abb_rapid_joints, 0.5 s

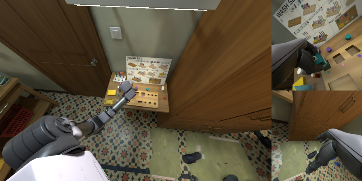R joints -41 21 129 5 -50 17, 270 -330 84, 0 0 -100, 100 0 0, 96, tips 15 -12 123, 26 105 124, 5 106 125, -16 106 122, -40 102 103. L joints 4 12 97 -12 -73 41, 490 405 108, -1 1 -100, -78 -62 0, 31, tips 15 -23 124, 23 -70 125, 5 -69 125, -12 -42 56, -28 -39 51. Torso joints 539. Base. Head 45 60. Camera 207 47 856, 35 36 -87, 71 -70 0
T_ROB_R: MoveAbsJ [-41.2,20.8,128.7,5.4,-49.9,17.0], vmax, fine, tool0;
T_ROB_R: g_MoveTo 96.0;
T_ROB_R: Set_thumb [15.0,-12.1,123.1];
T_ROB_R: Set_index [25.9,105.5,124.4];
T_ROB_R: Set_middle [5.0,106.4,125.3];
T_ROB_R: Set_ring [-16.1,106.2,121.7];
T_ROB_R: Set_little [-39.7,102.0,103.2];
T_ROB_L: MoveAbsJ [4.2,12.1,97.0,-11.9,-72.9,41.3], vmax, fine, tool0;
T_ROB_L: g_MoveTo 31.1;
T_ROB_L: Set_thumb [15.3,-23.2,124.3];
T_ROB_L: Set_index [22.5,-69.6,125.2];
T_ROB_L: Set_middle [5.0,-69.0,125.3];
T_ROB_L: Set_ring [-11.7,-41.8,56.2];
T_ROB_L: Set_little [-27.5,-39.2,51.2];
Set_torso [539.1];
Set_base [0.0,0.0,0.0];
Set_head [45.3,59.9];

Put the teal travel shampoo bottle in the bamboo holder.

T_ROB_R: MoveAbsJ [-41.2,20.9,128.7,5.5,-49.8,17.0], vmax, fine, tool0;
T_ROB_R: Set_thumb [15.0,-12.0,123.1];
T_ROB_R: Set_index [25.9,105.4,124.4];
T_ROB_R: Set_ring [-16.1,106.2,121.8];
T_ROB_L: MoveAbsJ [3.7,12.3,96.1,-11.4,-71.0,41.1], vmax, fine, tool0;
T_ROB_L: g_MoveTo 16.1;
T_ROB_L: Set_thumb [16.1,-38.2,120.5];
T_ROB_L: Set_index [21.6,-61.4,123.3];
T_ROB_L: Set_middle [5.0,-61.7,122.2];
T_ROB_L: Set_ring [-11.4,-41.0,56.6];
T_ROB_L: Set_little [-27.3,-39.3,51.1];
Set_base [0.1,-0.2,0.0];
